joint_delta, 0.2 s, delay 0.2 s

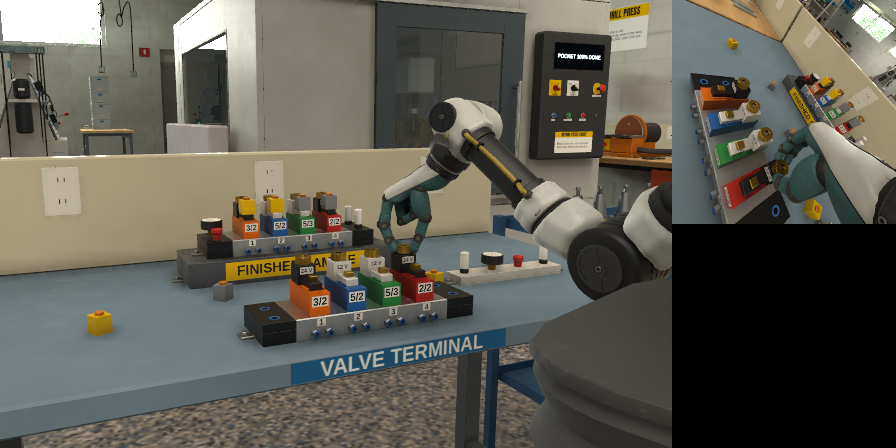R joints 40 13 90 23 -92 -14, 602 -278 114, 0 1 -100, 95 31 0, 17, tips 14 31 124, 24 62 126, 6 64 125, -10 43 55, -22 41 51. Torso joints 354. Base. Camera -49 490 323, 72 -67 -17, -68 -73 0

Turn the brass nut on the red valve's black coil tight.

R503358452054508922485t504513496i498491497m500493497r500499500l500500500 B500500500
